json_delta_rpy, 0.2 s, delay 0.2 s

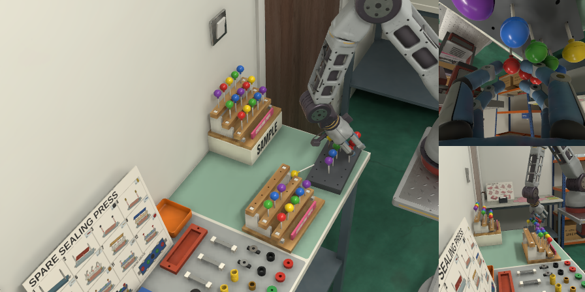R 538 30 94, -37 -44 -82, 75 -66 1, 24, tips 19 -20 146, 18 20 147, -18 20 147, -18 -19 147. Base. Camera 158 1352 1350, 41 -61 -68, -86 -51 -7

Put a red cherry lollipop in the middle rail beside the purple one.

{"arm": {"thumb": {"thumb_x": 0.0, "thumb_y": -4.6, "thumb_z": 0.1}, "index": {"index_x": 0.0, "index_y": 4.6, "index_z": -0.8}, "middle": {"middle_x": 0.0, "middle_y": -2.5, "middle_z": 0.0}, "ring": {"ring_x": 0.0, "ring_y": 2.5, "ring_z": 0.0}}}
